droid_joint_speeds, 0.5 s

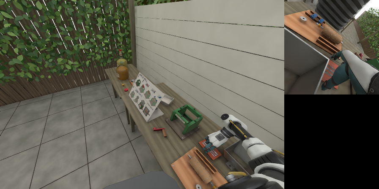R joints -1 59 58 94 -95 -129, 222 -565 788, 3 1 -100, -12 99 1, 95, tips 15 -8 124, 24 102 126, 7 102 125, -10 40 66, -21 39 60. Torso joints 399. Base. Head -15 40. Camera 78 -29 1511, 74 -19 -65, -26 -97 0

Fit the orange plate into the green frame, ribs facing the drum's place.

[0.10, -0.08, -0.11, -0.13, -0.03, -0.04, 0.01, 0.000, 0.000, 0.000, 0.000, 0.000, 0.000, 0.000, 0.000, 0.000, 0.000, 0.000, 0.000, 0.000, 0.000, 0.000, 0.000, 0.000, 0.000, 0.000, 0.00, 0.00]
